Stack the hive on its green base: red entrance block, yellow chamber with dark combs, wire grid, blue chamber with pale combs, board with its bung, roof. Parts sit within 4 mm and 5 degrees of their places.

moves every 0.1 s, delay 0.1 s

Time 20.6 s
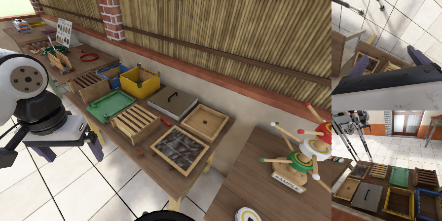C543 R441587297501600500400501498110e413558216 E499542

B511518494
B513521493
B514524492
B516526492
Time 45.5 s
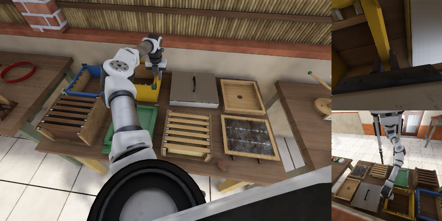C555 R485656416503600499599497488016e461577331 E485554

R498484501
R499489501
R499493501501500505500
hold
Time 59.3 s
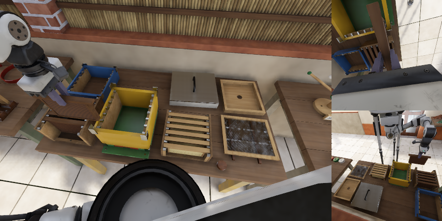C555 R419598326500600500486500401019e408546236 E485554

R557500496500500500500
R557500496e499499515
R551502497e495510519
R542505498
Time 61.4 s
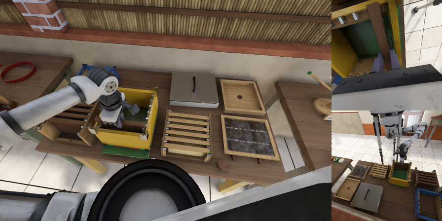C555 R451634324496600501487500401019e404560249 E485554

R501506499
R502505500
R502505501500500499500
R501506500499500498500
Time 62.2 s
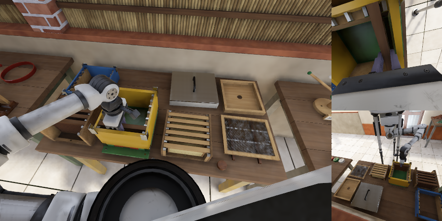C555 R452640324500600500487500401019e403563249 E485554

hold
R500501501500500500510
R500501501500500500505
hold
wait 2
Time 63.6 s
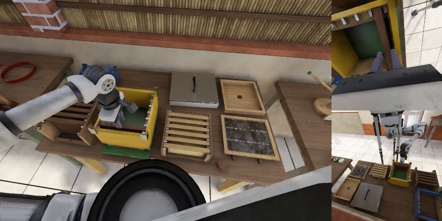C555 R451626324500600500487500401024e404555246 E485554

R460484507
R449497510
R443505511
R443507511
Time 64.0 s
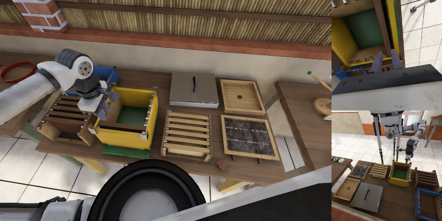C555 R434620327500600500487500401024e404556241 E485554

R443509510
R443510510
R444513510
R445515511
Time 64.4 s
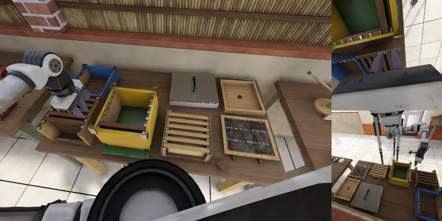C555 R410624332500600500487500401024e403561241 E485554

R445517511
R447518511
R454523509
R464525507
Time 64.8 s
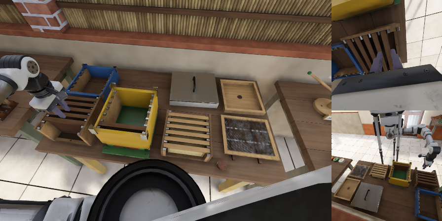C555 R388631336500600500487500401024e403567247 E485554

R479521504
R492514503
hold
hold
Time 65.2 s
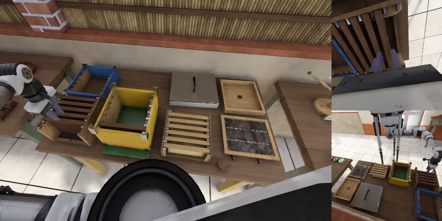C555 R380639337500600500487500401024e402571250 E485554

hold
hold
hold
R500506500
R500513500
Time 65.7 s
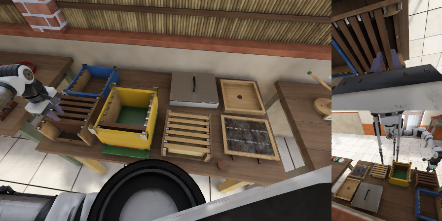C555 R380639337500600500487500401024e402571250 E485554

R500520501
R500523501
R501523500
R501520500
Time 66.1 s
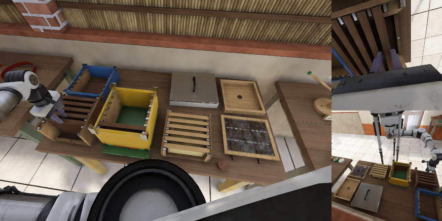C555 R380647337500600500487500401024e402575250 E485554

R500513500
R500507500
hold
hold
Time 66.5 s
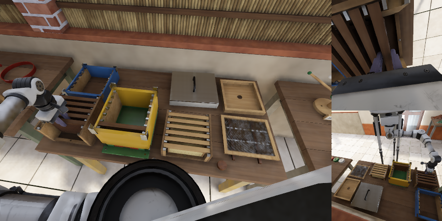C555 R380652337500600500487500401024e402577251 E485554

R500500500500500500475
hold
hold
hold
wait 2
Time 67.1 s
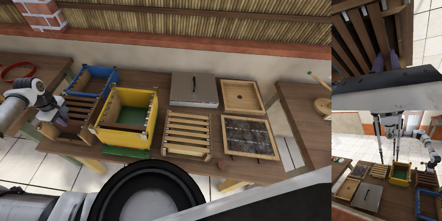C555 R380652337500600500487500401019e402577251 E485554

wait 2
R500492501
R500483501
R500469501
R500459499
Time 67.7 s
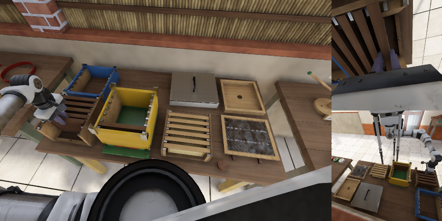C555 R380646338500600500487500401019e402574250 E485554

R500449499
R500445499
R501443499
R503444499
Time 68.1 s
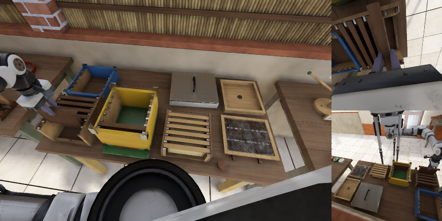C555 R381624337500600500487500401019e403563249 E485554

R513447499
R524451499
R536459498
R544468497
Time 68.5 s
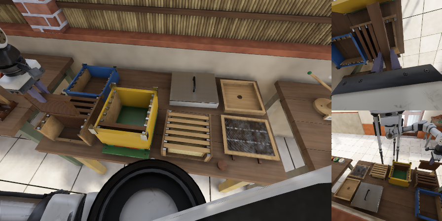C555 R389603337499600500487500401019e405552247 E485554

R551482496
R555492496
R557498496
R557499496
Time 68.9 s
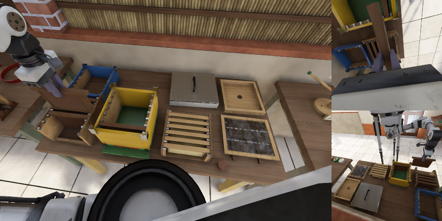C555 R412598335499600500487500401019e407547245 E485554

R557500496
R557500497
R558500497e501497511
R556500496e497509517
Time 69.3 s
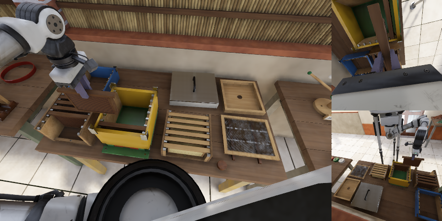C555 R435598334499600500487500401019e408544247 E485554

R550502496e497510518
R542505498
R526508499
R511509500
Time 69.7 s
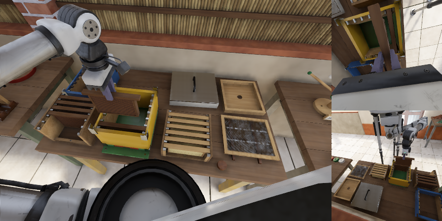C555 R453599332500600500487500401019e408546254 E485554

hold
R500502500
hold
hold
hold
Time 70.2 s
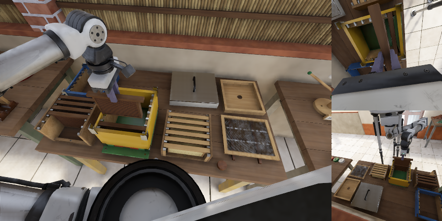C555 R453601332500600500487500401019e407546254 E485554

R499508500
R500518500500500501500
R500533500
R500544499500500502500
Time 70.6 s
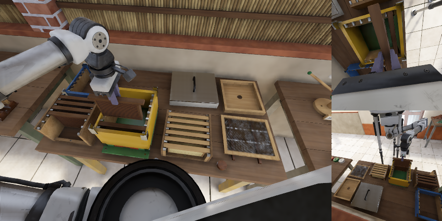C555 R453608332499600500487500401019e407549255 E485554

R499551500
R499550500501500502500
R500542500
R500531500
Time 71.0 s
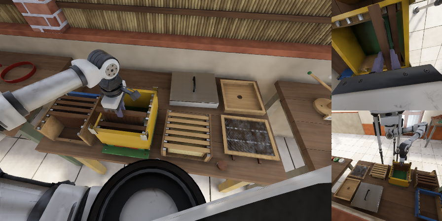C555 R453629332497600501487500401019e405557257 E485554

R500520500
R500512500
R501506500
R502504500
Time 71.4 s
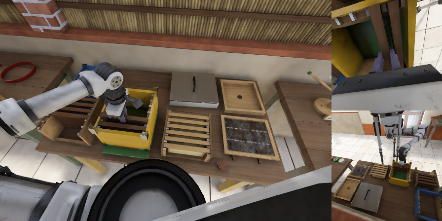C555 R453635332496600501487500401019e404560258 E485554

R502505500500500499500
R501506500500500498500
R500507500499500497500
R500508500
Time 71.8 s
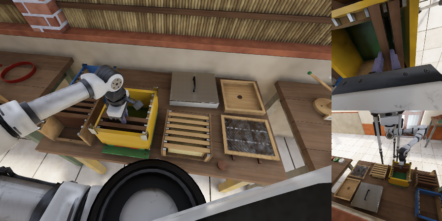C555 R453637332499600501487500401019e404562258 E485554

R499506500500499499500
hold
hold
R500501500500500500510
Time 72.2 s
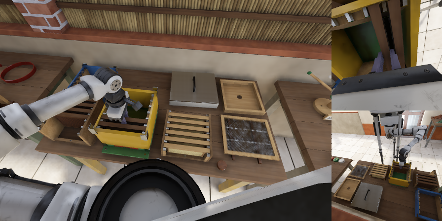C555 R453639332500600500487500401019e404563258 E485554

R500501500500500500505
hold
hold
hold
hold
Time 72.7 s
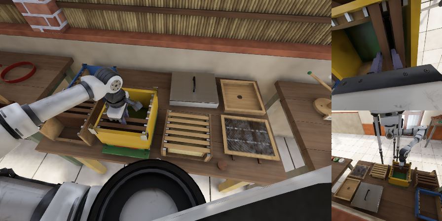C555 R453639332500600500487500401024e404563258 E485554

R500499500
R500492500
R500483500
R500468500
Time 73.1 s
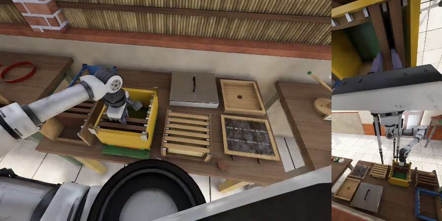C555 R453637332500600500487500401024e404562257 E485554

R497458500
R486460502
R472471505
R457487508
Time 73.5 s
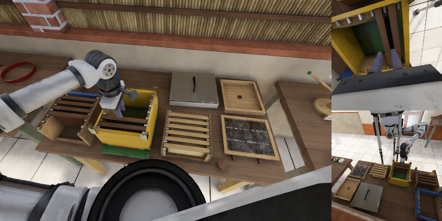C555 R449621333500600500487500401024e405555253 E485554

R448500510
R444506511
R444507511
R444508510
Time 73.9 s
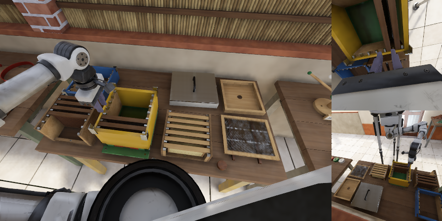C555 R428621337500600500487500401024e404558249 E485554

R444511510
R445513511
R446516511
R446517511
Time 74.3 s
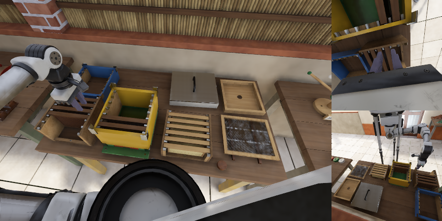C555 R405626341500600500487500401024e403563251 E485554

R447518510
R454522509
R465525507
R480521505
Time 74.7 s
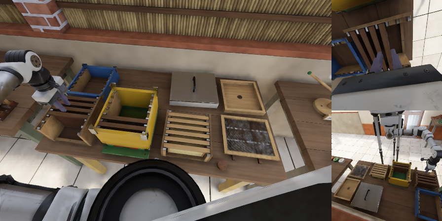C555 R385634345500600500487500401024e403569257 E485554

R493513503
R499506501
R500502500500500500500
hold
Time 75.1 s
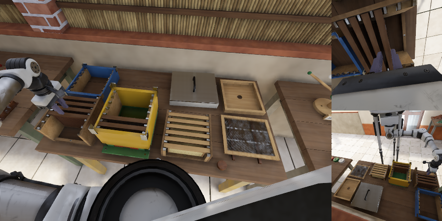C555 R381639346500600500487500401024e403571258 E485554

hold
hold
R500506500
R500513500
R500520500
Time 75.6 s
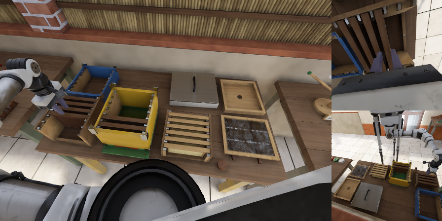C555 R381640346500600500487500401024e403572258 E485554

R500523500
R500523500
R500519500
R500513500
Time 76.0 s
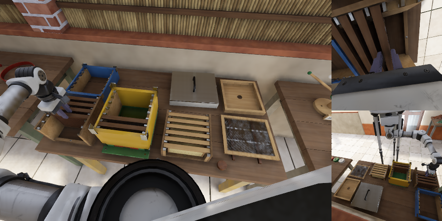C555 R381650346500600500487500401024e403577259 E485554

R500506500
R500502500
hold
R500500500500500500475
hold
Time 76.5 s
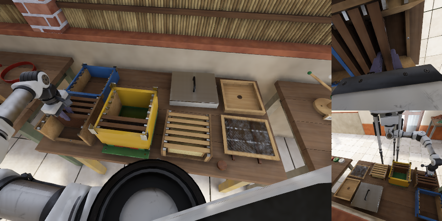C555 R381652346500600500487500401024e403578259 E485554

hold
hold
hold
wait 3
R500493500
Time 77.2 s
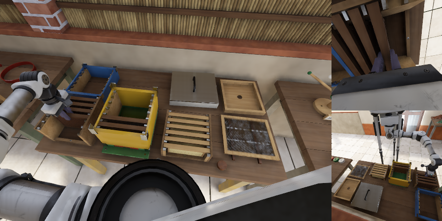C555 R381652346500600500487500401019e403578259 E485554

R500484500
R500470500
R500458499
R500449500
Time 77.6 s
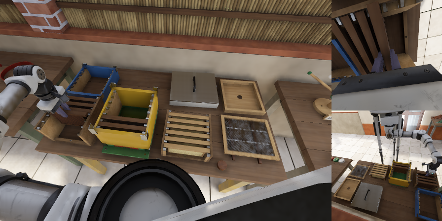C555 R381644346500600500487500401019e403574258 E485554

R501445499
R501443499
R503443499
R513446499
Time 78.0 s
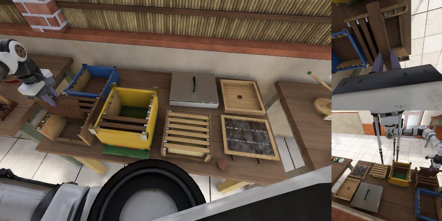C555 R382618345500600500487500401019e404560257 E485554

R525451498
R536460497
R544468497
R551481497
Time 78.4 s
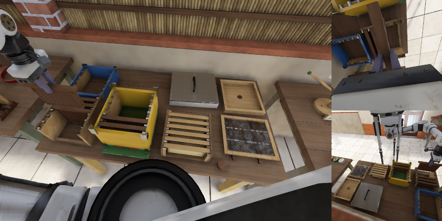C555 R396600345500600500487500401019e406550255 E485554

R555491497
R557498496
R557500497
R557500496
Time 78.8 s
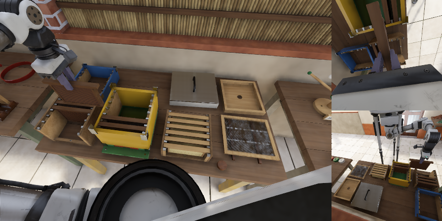C555 R419598343500600500487500401019e407546253 E485554

R557500497
R557500497
R556500497e501501515
R550502496500500500500e498512518
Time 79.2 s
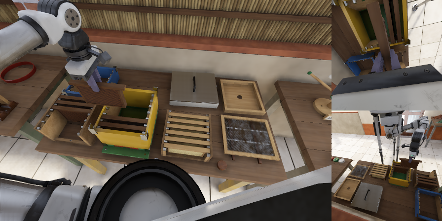C555 R442598342500600500487500401019e409544257 E485554

R542505497
R526508499
R511508500
R502506500
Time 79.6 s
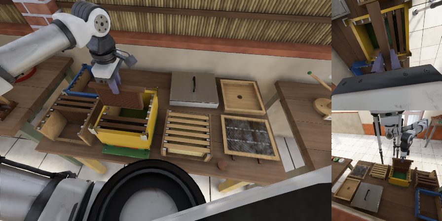C555 R454600341500600500487500401019e408547262 E485554

hold
hold
hold
hold
R499508500
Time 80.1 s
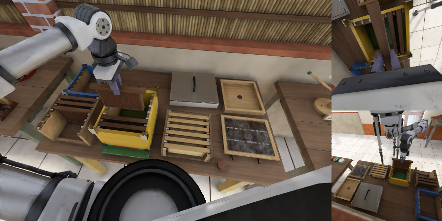C555 R454601341500600500487500401019e408547262 E485554

R499518500500500501500
R499534500
R499546500501500502500
R499554500
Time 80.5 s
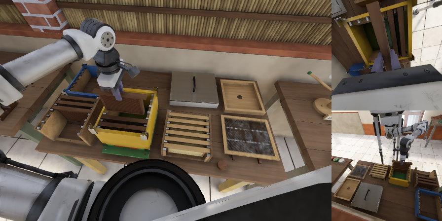C555 R454614341498600500487500401019e407553263 E485554

R499553500500500502500
R500544500
R500532500
R500520500501500500500
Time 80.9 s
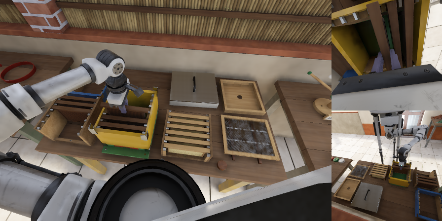C555 R454633341496600500487500401019e406560266 E485554

R500512500
R501506500
R502504500
R502505500500500499500
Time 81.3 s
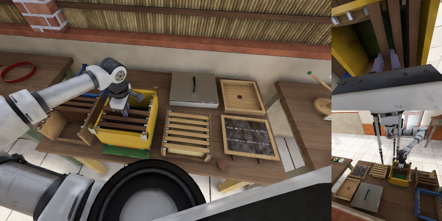C555 R454637341496600501487500401019e405562266 E485554

R501506500500500498500
R500507500499500497500
R499508500
R499505500500500499500
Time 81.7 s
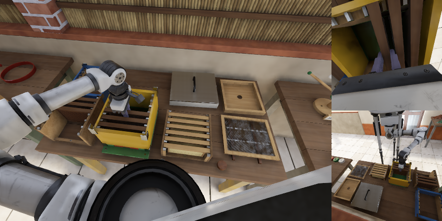C555 R454640341499600500487500401019e405565266 E485554

hold
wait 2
R500500500500500500510
R500500500500500500505
hold
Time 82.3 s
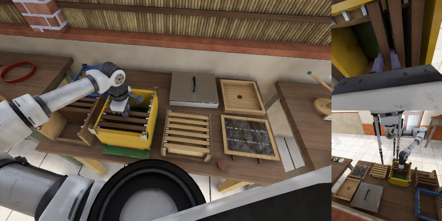C555 R454640341500600500487500401019e405565266 E485554

hold
hold
hold
R500496500
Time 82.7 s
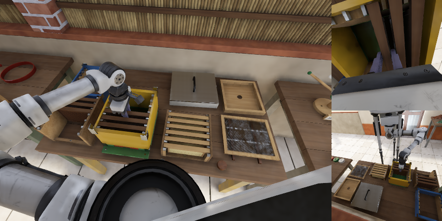C555 R454640341500600500487500401024e405565266 E485554

R500488500
R500475500
R500461500
R494456500
